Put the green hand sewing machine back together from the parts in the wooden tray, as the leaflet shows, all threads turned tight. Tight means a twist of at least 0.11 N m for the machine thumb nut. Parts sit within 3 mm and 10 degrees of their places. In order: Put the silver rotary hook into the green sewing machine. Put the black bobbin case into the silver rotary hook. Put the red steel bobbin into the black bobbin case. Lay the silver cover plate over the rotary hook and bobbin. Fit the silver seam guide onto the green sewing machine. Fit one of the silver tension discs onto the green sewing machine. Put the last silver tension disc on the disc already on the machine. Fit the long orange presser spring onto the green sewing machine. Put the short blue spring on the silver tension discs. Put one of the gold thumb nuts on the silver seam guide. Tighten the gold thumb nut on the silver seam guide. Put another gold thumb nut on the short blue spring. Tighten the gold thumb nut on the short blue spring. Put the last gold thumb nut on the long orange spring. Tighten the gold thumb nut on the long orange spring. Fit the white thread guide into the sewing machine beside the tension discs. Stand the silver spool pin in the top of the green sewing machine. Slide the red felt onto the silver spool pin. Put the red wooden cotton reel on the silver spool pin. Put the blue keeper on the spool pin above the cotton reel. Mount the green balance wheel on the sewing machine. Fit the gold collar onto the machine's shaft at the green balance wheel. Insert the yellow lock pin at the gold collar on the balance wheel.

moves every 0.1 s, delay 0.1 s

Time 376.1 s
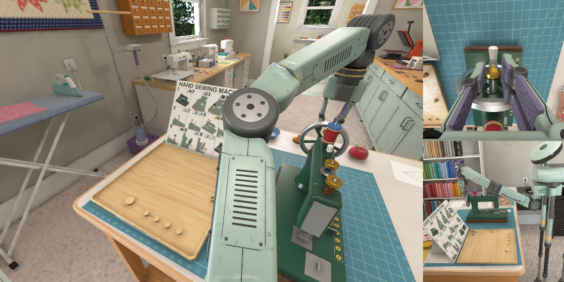C536 R588567365500600500587500451024e516539322 E529534

R500483505
R493480514504500498500
R483481523508500496500
R471481524509500495500
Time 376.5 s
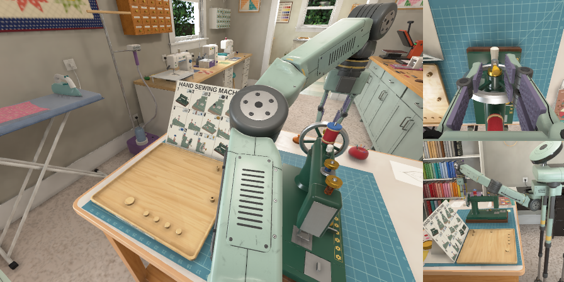C536 R586561370502600504587500451040e516536320 E529534

R465482517508501496500
R460483511507501496500
R460486505506500497500
R465490501505500498500e463501496
